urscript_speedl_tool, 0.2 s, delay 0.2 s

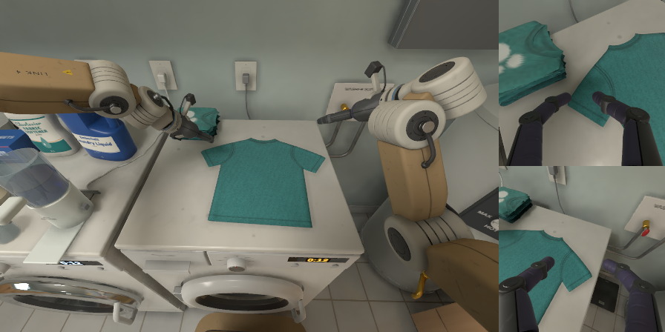R 232 286 453, -25 65 72, 95 -1 33, 69, tips 0 -48 146, 0 38 147. L -143 395 506, 32 76 56, 87 0 -50, 29, tips 0 23 146, 0 -23 147. Base. Head 3 46. Camera 476, 0 72 69, 100 0 0

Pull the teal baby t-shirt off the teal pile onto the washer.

speedl(in_tool([-0.041, -0.117, 0.015, 0.09, -0.05, -0.09]), a=5) # right
rq_move(176) # right
set_thumb([0.000, 0.038, 0.000]) # right
set_index([0.000, -0.018, 0.000]) # right
speedl(in_tool([-0.009, -0.001, 0.011, 0.00, 0.00, 0.00]), a=5) # left
rq_move(196) # left
set_thumb([0.000, 0.000, 0.000]) # left
set_index([0.000, 0.000, 0.000]) # left
set_base([0.000, 0.000, 0.00])
set_head([0.00, 0.00])
